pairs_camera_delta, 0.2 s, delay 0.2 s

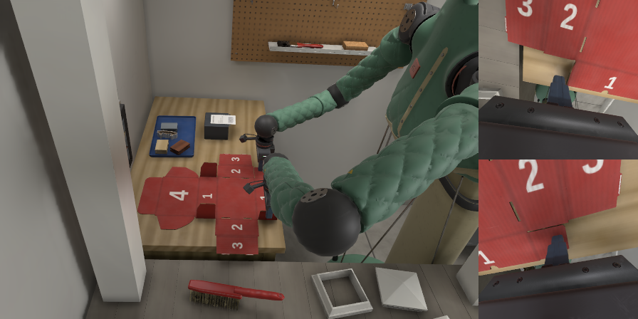R 90 35 1545, -6 78 62, -2 -63 78, 0. L 102 187 1267, -6 79 61, -2 -61 79, 0. Base. Camera 1771, 6 -78 -62

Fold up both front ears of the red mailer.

R: position x=+0 y=-5 z=+1 rotation rx=-0.5 ry=+0.0 rz=-0.2 | L: position x=-4 y=-16 z=+65 rotation rx=+0.5 ry=+0.0 rz=+0.1 grip=+1
